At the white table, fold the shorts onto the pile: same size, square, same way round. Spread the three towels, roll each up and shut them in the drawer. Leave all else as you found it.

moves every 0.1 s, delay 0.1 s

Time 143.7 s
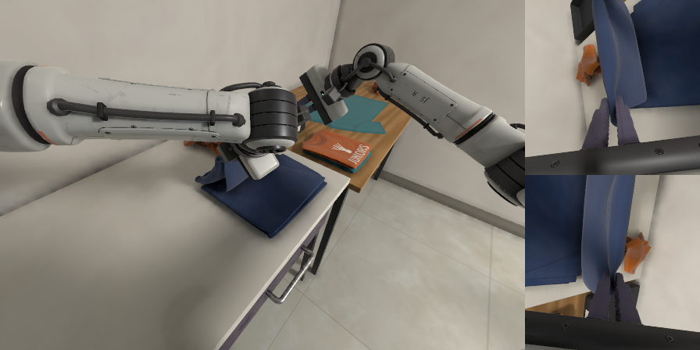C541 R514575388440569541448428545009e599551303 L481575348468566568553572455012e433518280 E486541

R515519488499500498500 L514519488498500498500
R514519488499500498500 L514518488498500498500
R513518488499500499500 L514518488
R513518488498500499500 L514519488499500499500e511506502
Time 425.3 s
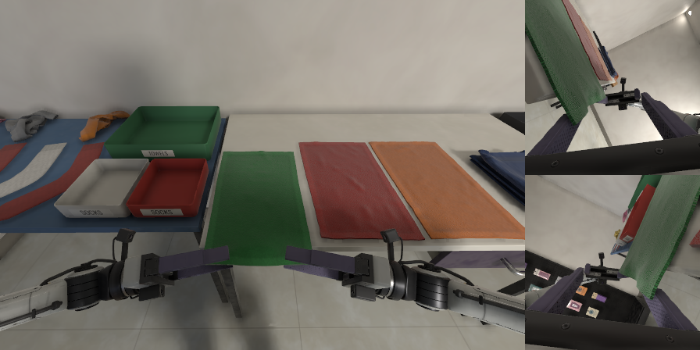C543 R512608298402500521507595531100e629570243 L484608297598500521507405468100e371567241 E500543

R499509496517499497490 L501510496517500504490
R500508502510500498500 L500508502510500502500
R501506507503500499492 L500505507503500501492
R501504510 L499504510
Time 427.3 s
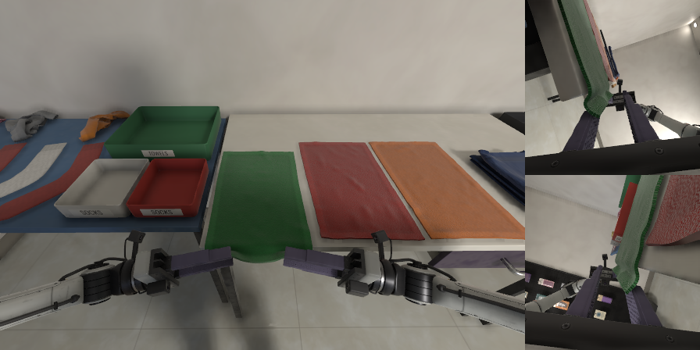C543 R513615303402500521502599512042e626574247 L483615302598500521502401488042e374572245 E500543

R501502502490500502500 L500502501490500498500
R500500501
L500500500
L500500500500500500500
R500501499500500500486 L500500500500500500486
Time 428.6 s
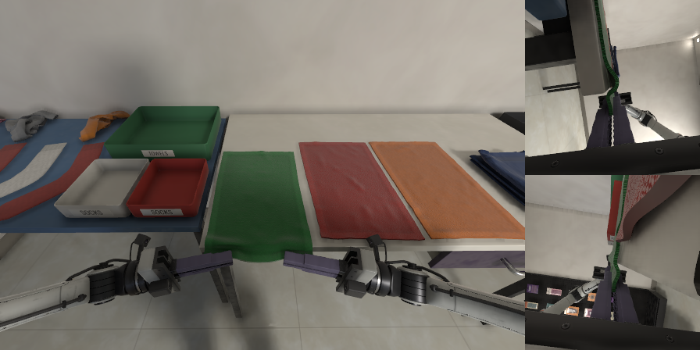C543 R513619303402500521500600500005e624576248 L483619303598500521500400500005e375573246 E500543

R500500500500500500495 L500500501500500500495
hold
L500500500
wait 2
R500492499502500499500 L500491499503500501500
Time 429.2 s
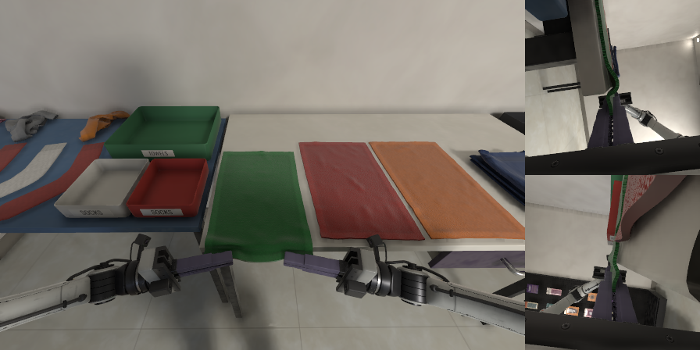C543 R513619303402500521500600501003e624576248 L483619304598500521500400500003e375573247 E500543

R500482498505500498500 L500482498506500502500
R500474498507500498500 L500475497508500502500
R500470499509499498500 L499471497510501502500
R500469500513498498500 L499469499513502502500
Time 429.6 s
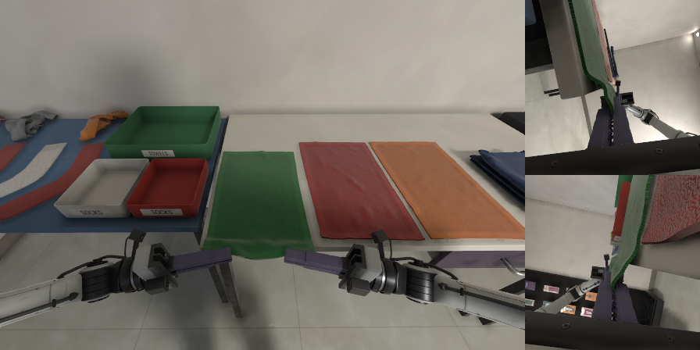C543 R513612303402500521502600507003e627572247 L483612303598500521502400493003e373570245 E500543

R500469501515497497500 L500468501515502503500
R501470503516497497500 L500469502516503503500
R501469504517497498500 L500470503517503502500
R500471504518497498500 L500472504517503502500
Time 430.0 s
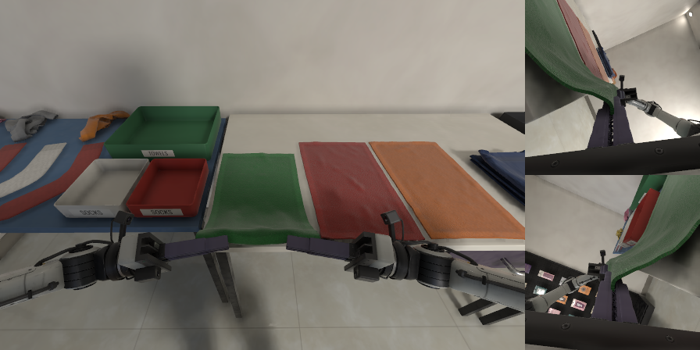C543 R513599303402501517506596527003e630566246 L483598303598501519506404472003e370563243 E500543

R500473504518497497500 L500473504517503503500
R500475505517497498500 L500474505517503503500
R500477506517497498500 L500476505517503502500
R500478507517498499500 L499478506518503501500
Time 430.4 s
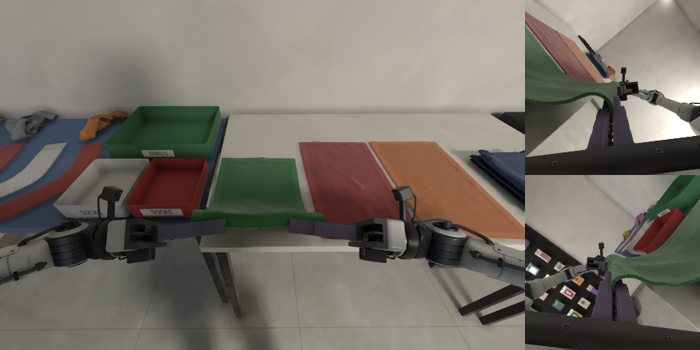C543 R513587305401500513507585551003e631562247 L483587305599501514508415449003e369559244 E500543

R500479507517498499500 L499479507518502501500
R500479508517498499500 L500480508517502501500
R500481508517497498500 L500481508517502501500
R501481508518497498500 L500482508517502502500
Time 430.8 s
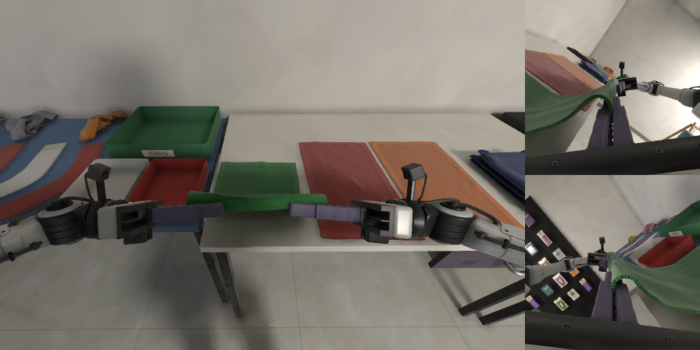C543 R513577308400500509506570572003e631560249 L483577308599500510507431428003e369558245 E500543

R501482508518498499500 L500481508517502502500
R500483508517498499500 L500482508517503501500
R500483508517498499500 L500483508517502501500
R500483507517498499500 L500483507518502501500
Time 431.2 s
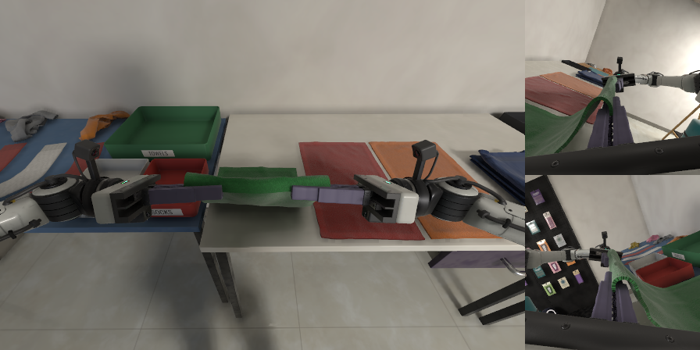C543 R513570312400500506505548587003e630559252 L483569311600500506506452413003e370557248 E500543

R500483506517499499500 L500484506518501501500
R500484507517499500500 L500484506517501500500
R499485507518498500500 L500485506517502500500
R499485506518498500500 L500485507517502500500
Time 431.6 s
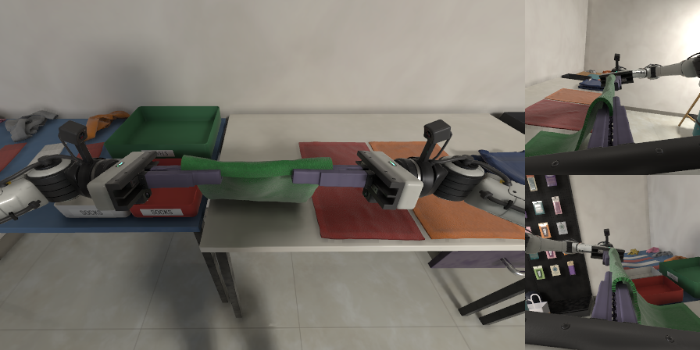C543 R513562315400500503503525597003e629558255 L483562314600500504504476403003e371557251 E500543

R500485506517499500500 L500485506517501500500
R500486505517499499500 L500486506518501501500
R500487506517499499500 L500487506517501501500
R500490505514499500500 L500489505514501500500
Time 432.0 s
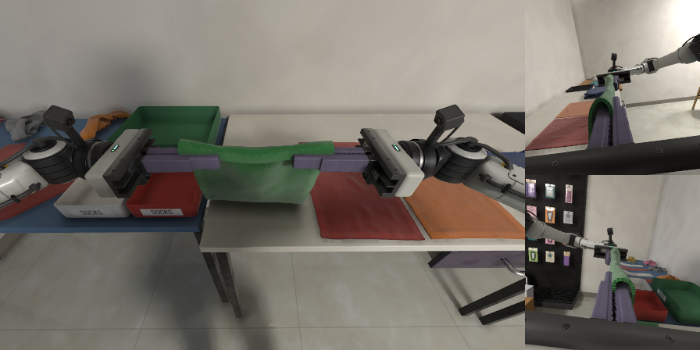C543 R513556317400500501501499600003e627558258 L483556317600500502502502400003e372557254 E500543

R500492503510499500500 L500493503510501500500
R500496501505500500500 L500496501
R500499501502500500500 L500499500502500500500
hold
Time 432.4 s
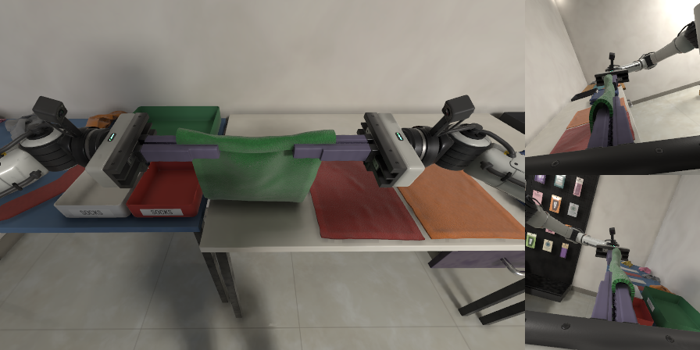C543 R513553319400501500500483599003e626558260 L483553318600501500500517401003e373557256 E500543

L500500500
hold
hold
hold
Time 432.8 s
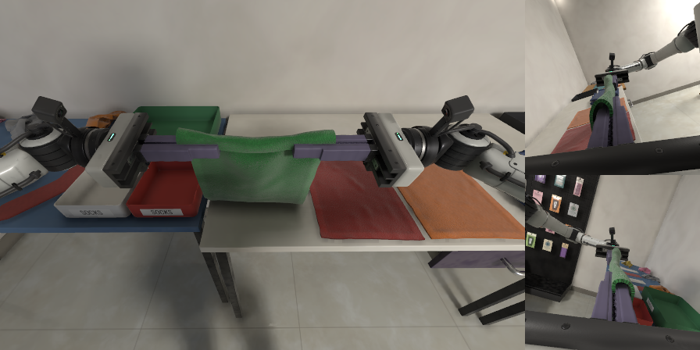C543 R513553319400501500499483599003e626558260 L483553318600500501501518402003e373557256 E500543

E500499
E500487
E500471
E500462
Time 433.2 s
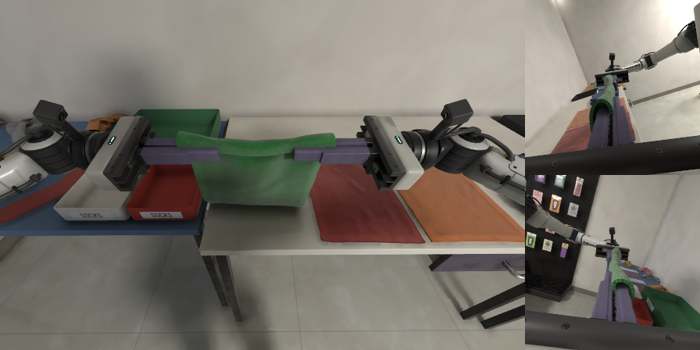C541 R513553319400501500499483599003e626559260 L483553318600500501501517402003e373558255 E500541

E500470
hold
hold
hold
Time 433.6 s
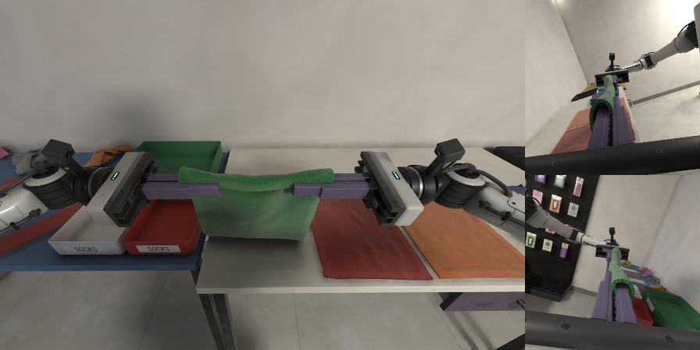C534 R513556318400501499499483599003e626562259 L482556317600500501501517402003e373561254 E500535

hold
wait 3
R500500500509500500500 L500500500509500500500
R500500500518500500500 L500500500518500500500
R500500500527499500500 L500500500527500500500
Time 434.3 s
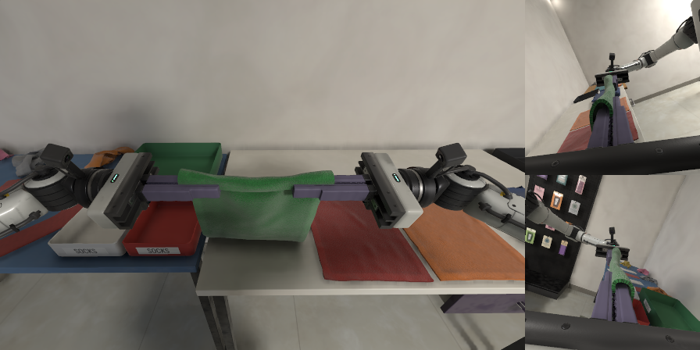C534 R513556318400501499499475597003e626562259 L482556317600501501501526403003e373561254 E500534

R500500499534499500500e499504500 L500499500534500500500
R500500499537500500500 L500500500536500500500e502505501
R500499500537500501500 L500500500537500500500
R500500500537500501500 L500500500537500500500
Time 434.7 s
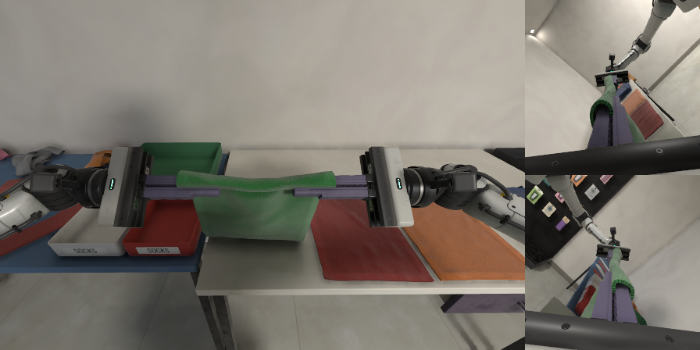C534 R513556318400501499499431573003e625564259 L482556317600500501500569427003e374564254 E500534

R500500500536500500500 L500500500537500500500
R500500500537500500500 L500500500537500500500
R500500500537500500500 L500500500537501500500
R500500500537500500500 L500500500537501500500
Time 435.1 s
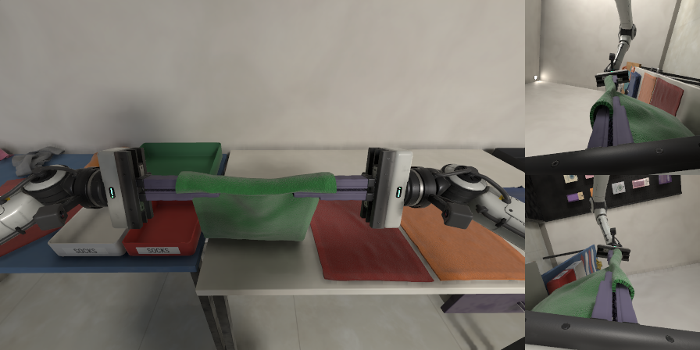C534 R513556318400501499499402520003e623570258 L482556317600500501500598481003e376569254 E500534

R500499500537500500500 L501500500537500500500
R500500500537499500500 L500500499537500500500
R500500500537499500500 L500500499537500500500
R500500500537500501500 L500500500536500500500
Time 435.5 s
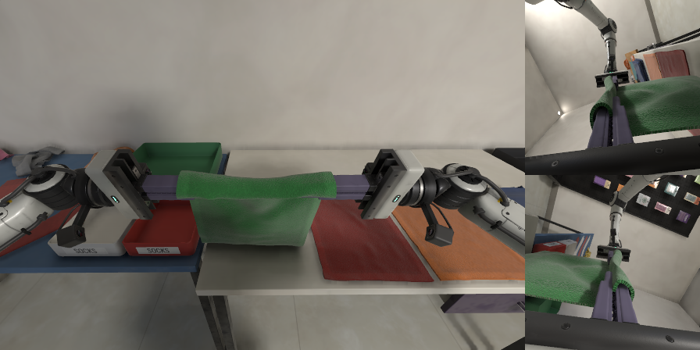C534 R513556318400501499500404472003e622574258 L482556317600501501499596529003e377572254 E500534

R500500500537500501500 L500500500536500500500
R500500500537500500500 L500500500537500500500
R499500500536500500500 L500500500537501500500
R499500500536500500500 L500499500537501500500
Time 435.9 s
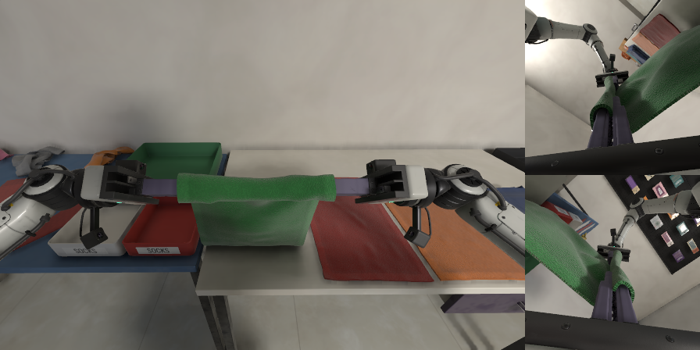C534 R513556318400500499500438421003e618580258 L483556317600501501499561579003e380578254 E500534

R500500500537500500500 L500499500537500500500
R500499500537500500500 L500500500537500500500
R500500499537499500500 L500500500537500500500
R500500500537499500500 L500500500537500500500
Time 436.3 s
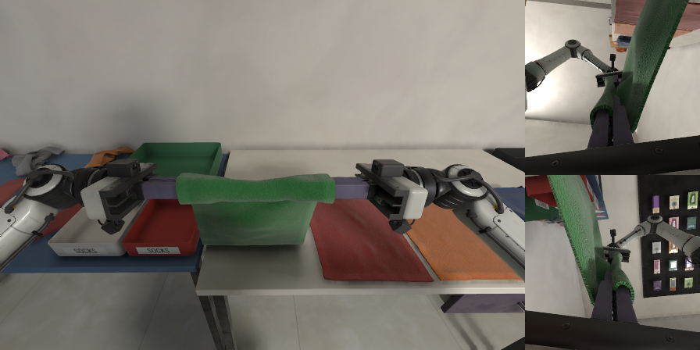C534 R513556318400500499501482402003e616584258 L482556317600501501499517598003e383582254 E500534

R500500500537500500500 L501500500537501500500
R500500500537500500500 L501500500537501500500
R500500500537500500500 L500500500537500500500e508509501
R500500500537500500500 L500500500537500500500
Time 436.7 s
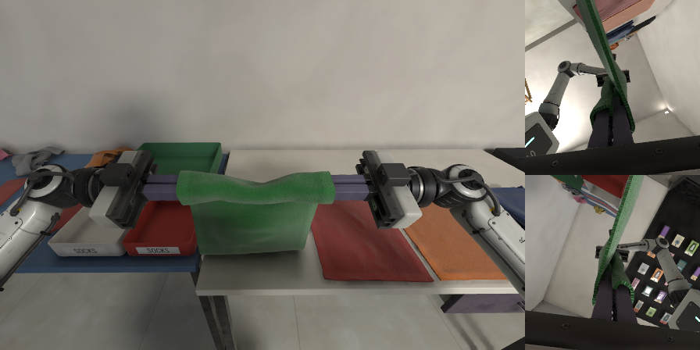C534 R513556318400501499501537407003e611589258 L483556317600501500500463593003e387588255 E500534

R500500499537499500500 L500500500537500500500
R500500500537499500500 L500500500537500500500
R500500500536500500500 L500500500537501500500
R499500500537500500500 L500500500537501500500
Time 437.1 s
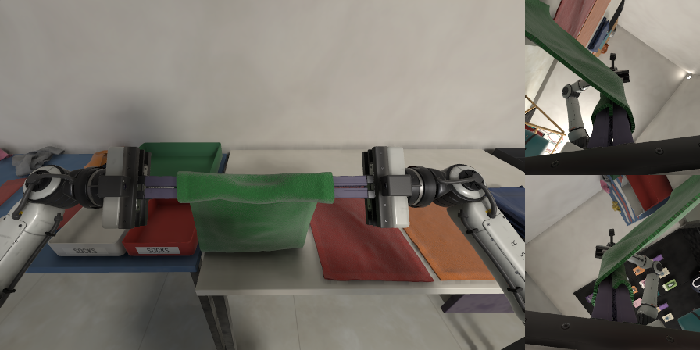C534 R513556318400501499501580440003e607593259 L482556317600500501500420560003e391592255 E500534

R500499500537500500500 L500500500537500500500
R500500500537500500500 L500500500537500500500
R500500500537500500500 L500500499537500500500
R500500500537500500500 L500500500536500500500
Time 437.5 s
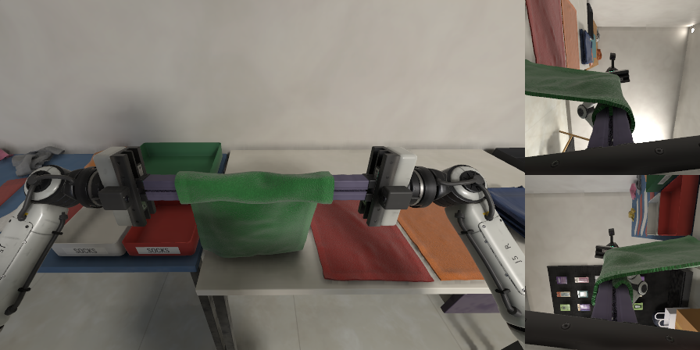C534 R513556318400501499501600491002e602597259 L482556317600500500500400508003e397596256 E500534

R500500500535499500500 L501500500535500500500
R500500500528499500500 L500500500529500500500
R500500500520500500500 L500500500520500500500
R500499500511501500500 L500500499510500500500
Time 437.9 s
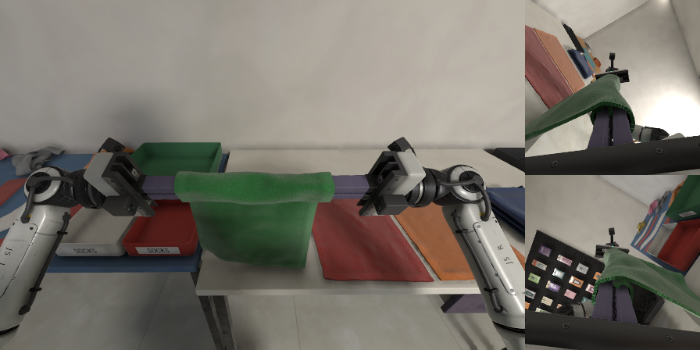C534 R513556318400501499500593536002e597599260 L482556317600500501500407463003e401599257 E500534

hold
hold
hold
hold
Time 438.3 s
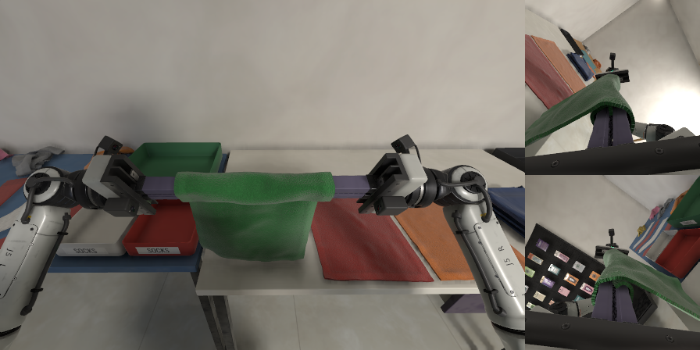C534 R513556318400501500500591542002e597600260 L483556317600500501500409458003e402599257 E500534

L500499501501500500500
hold
L500500500
hold
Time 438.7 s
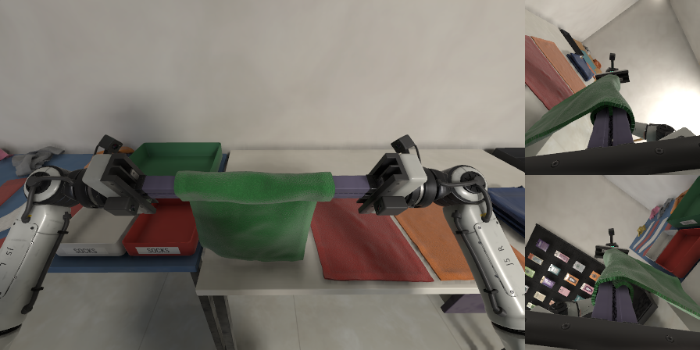C534 R513556318400501500500591541002e597600260 L483556317600500501500409458003e402599257 E500534

hold
hold
hold
hold
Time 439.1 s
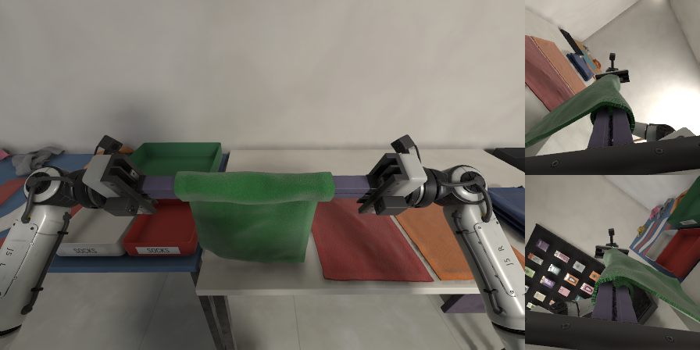C534 R513556318400501500500591541002e597600260 L483556317600500501500409458003e402599257 E500534

hold
hold
hold
hold
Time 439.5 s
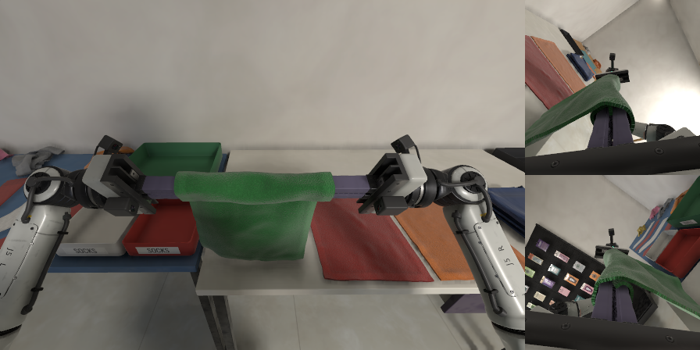C534 R513556318400501500500591541002e597600260 L483556317600500501500409458003e402599257 E500534

hold
hold
hold
hold
hold
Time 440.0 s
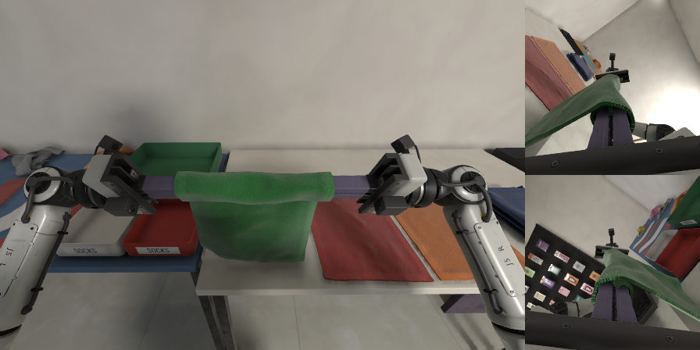C534 R513556318400501500500591541002e597600260 L483556317600500501500409458003e402599257 E500534

hold
hold
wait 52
R500500499496500500500 L500499499496500500500
R500499499491500500500 L501499499490500500500
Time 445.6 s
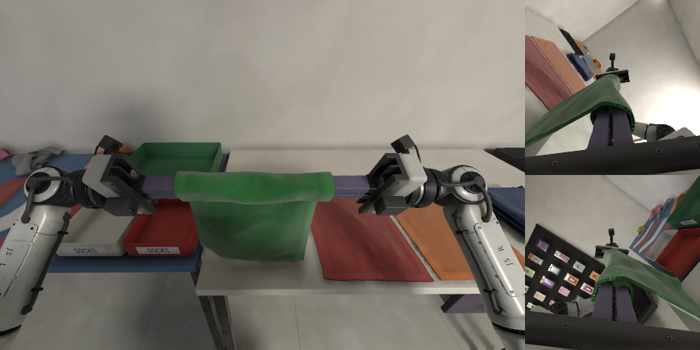C534 R513556318400501500500591541002e597600259 L483556317600500501500409458003e402599257 E500534

R501498498486500500500 L501498498486500500500
R501497498483499500500 L501497498483500500500
R501497498482499500500 L501497498482500500500
R501497498482500500500 L501498499481500500500
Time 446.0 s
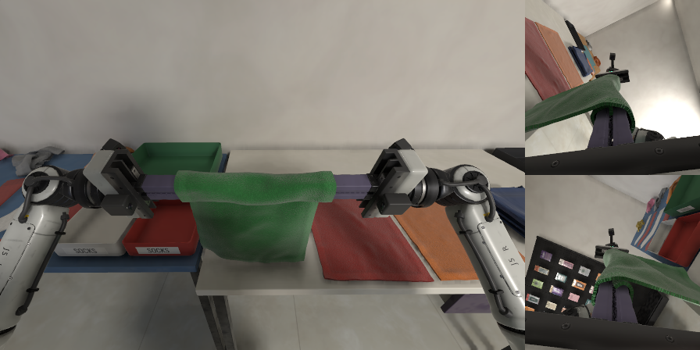C534 R513555317400501499500597523002e599599259 L483555316600500501500403476003e400598256 E500534

R501498498481500500500 L501498498481500500500
R501498498481500500500 L501497498481500500500
R502498498481500500500 L500497498482500500500
R501497498482500500500 L501497498482500500500
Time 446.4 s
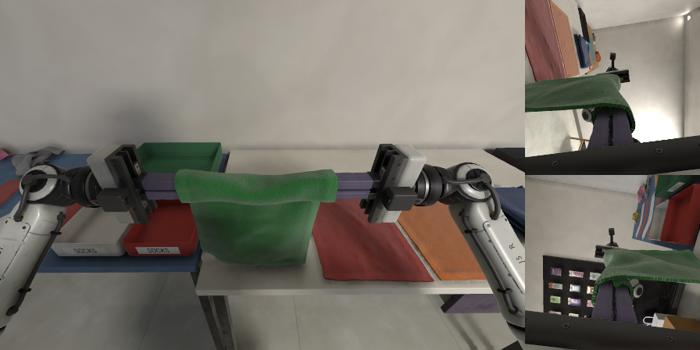C534 R514554316400501499501600495002e602597259 L483554316600500501500400504003e397596256 E500534

R501497498482500500500 L501498498481500500500
R501498498481500500500 L501498498481500500500
R501498498481500500500 L501497498482500500500
R502497498482500500500 L501497498482500500500
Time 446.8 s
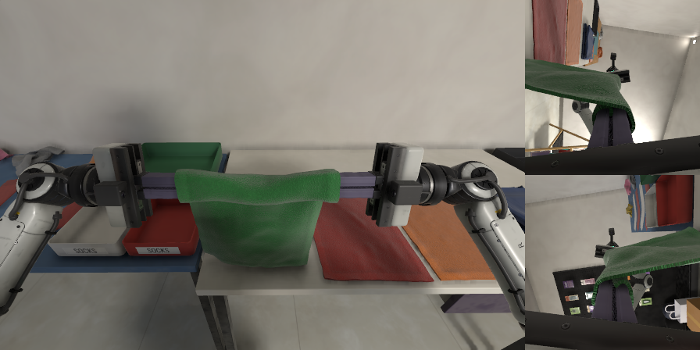C534 R514553315400501499501595468002e605595258 L484553315600501501500405532003e395594256 E500534

R502497498482500500500 L500497498481500500500
R501498498481500500500 L500497498481500499500
R501497498481500500500 L501498499482500500500
R501497498482500500500 L501498498482500500500
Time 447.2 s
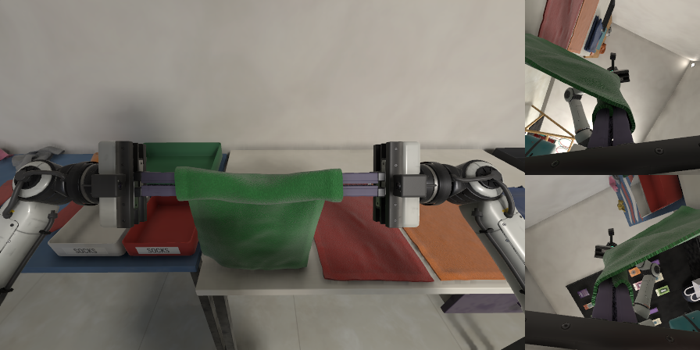C534 R515552315400500498501582443002e608593258 L484552314600500501500418557003e392592255 E500534

R501498498482500500500 L501497498481500500500
R501497497481500500500 L501498498481500500500
R502497498481500500500 L501498498482500500500
R502498498482500500500 L501497498482500500500
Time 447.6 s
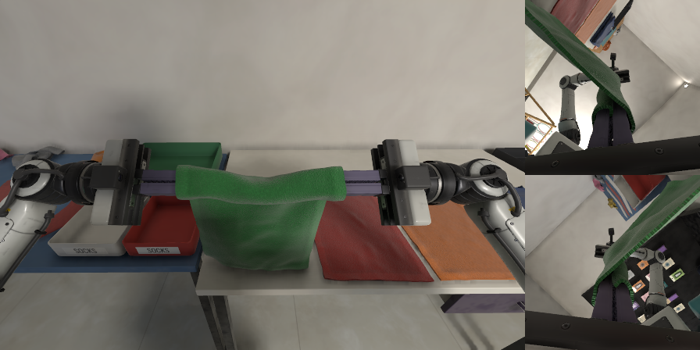C534 R515551314400500498501563423002e611590257 L485551313600501500500436577003e389589255 E500534

R501498498482500500500 L501497498481500500500
R501497498481501500500 L500497498481500500500e491491498
R501497498481500500500e510491496 L500497499482500500500
R501498498482500500500 L501498498482500500500
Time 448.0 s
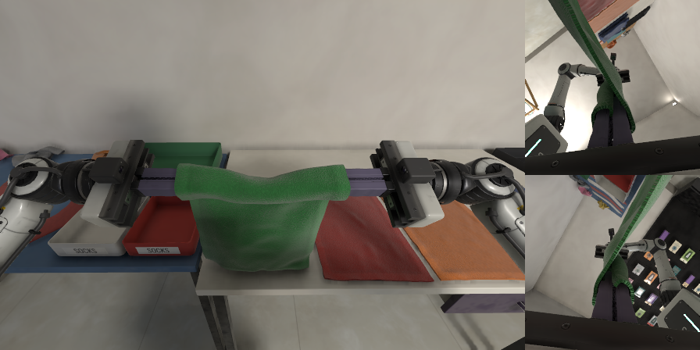C534 R516550313400500499501539408002e614587256 L485550312600500500500460592003e386586255 E500534

R502498498482500500500 L501498498481499500500
R502497498482500500500 L501498498482500500500
R501498498485500500500 L500498499486500500500
R501500500490500500500 L500499501489500500500
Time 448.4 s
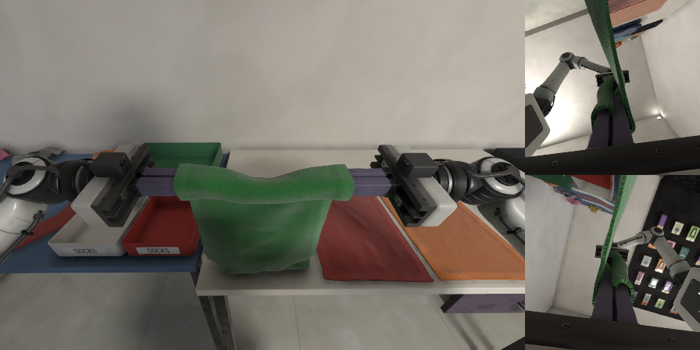C534 R516549312400500499501513401002e617584255 L485549312600500500500486599003e384583254 E500534

R500503505495500500500 L501503505494500500500
R501508512498500499500 L501508512498500501500
R501513518499500498500 L501513518
R501515522 L501516521500500502500
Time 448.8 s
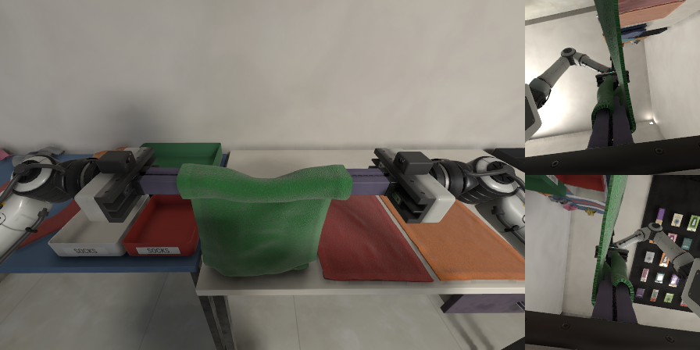C534 R517550314400501499501504400002e617583256 L486550314600501500500496600003e384583256 E500534

R501517523500500498500 L500517522500499503500
R500518522500501497500 L500517523500499503500
R500518522500501497500 L501518522500500502500
R501519521500500497500 L501519522500500502500
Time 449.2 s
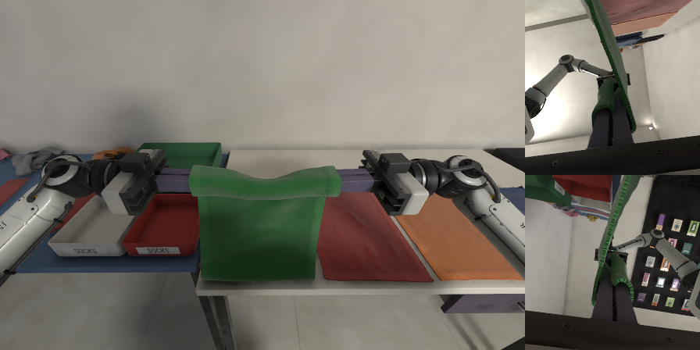C534 R517557323400503499501503400002e613584261 L486557323600504500500496600003e388584261 E500534

R501519521500500498500 L500518522500499503500
R500518521500501498500 L500519521
R500519521500501497500 L500519520500500503500
R501520521500500497500 L501520520499500503500
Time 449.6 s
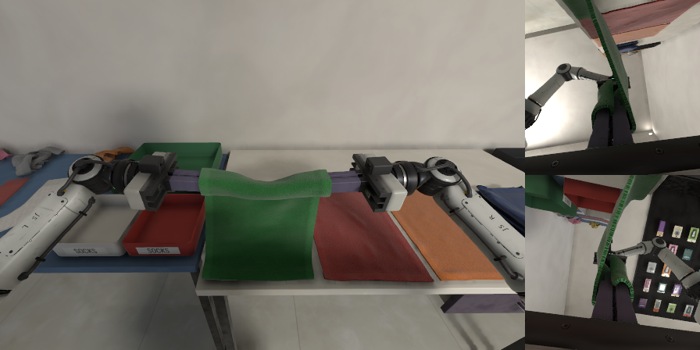C534 R517566333400507499502504400002e608585266 L486565333600507501500496600003e393584266 E500534

R501520520499500497500 L500520521499500503500
R500520520499500497500 L500520521500499503500
R500521520500501497500 L500520519
R500520519 L500520518500500502500
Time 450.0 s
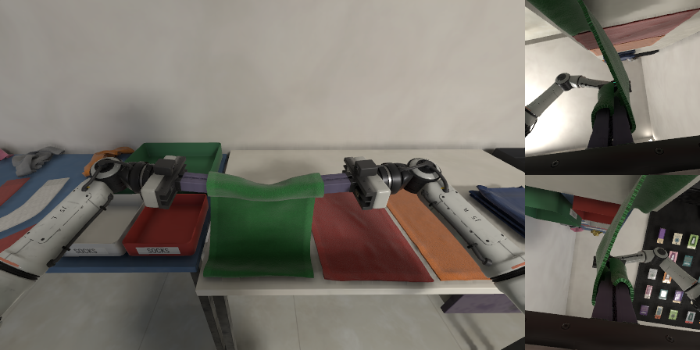C534 R517574342401511498502503400002e603584272 L486574342599511500500496600003e399584271 E500534

R500517515500500498500 L500517515500500502500
R500512511 L500512511500500502500
R500506506 L500506506
hold
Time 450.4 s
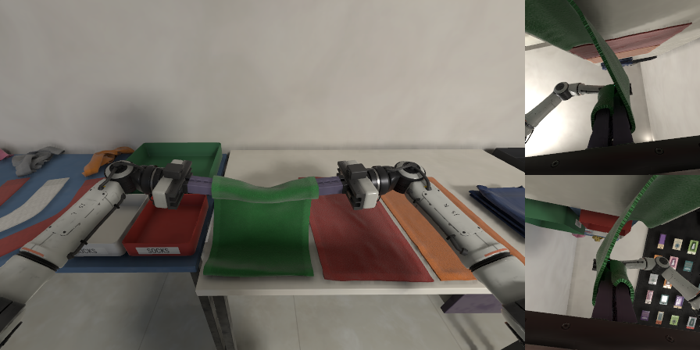C534 R517582348401513498502504400002e598583276 L486581348599513500500496600003e404583275 E500534

L500500500499499501500
hold
hold
hold
